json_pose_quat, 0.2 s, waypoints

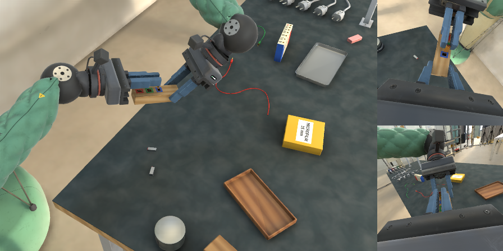R 762 231 204, 69 69 -20, 71 -71 0, 7. L 793 257 158, -55 -54 -64, -70 71 0, 36. Camera 1134 -367 811, -29 61 -74, 90 44 2
{"right": {"position": [0.762, 0.231, 0.204], "rotation": [0.241, -0.716, -0.297, -0.584], "gripper": 0.007}, "left": {"position": [0.793, 0.257, 0.158], "rotation": [0.392, 0.345, -0.838, 0.161], "gripper": 0.036}}

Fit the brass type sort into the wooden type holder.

{"right": {"position": [0.763, 0.231, 0.199], "rotation": [0.242, -0.715, -0.296, -0.585], "gripper": 0.000}, "left": {"rotation": [0.392, 0.344, -0.838, 0.161], "gripper": 0.000}}
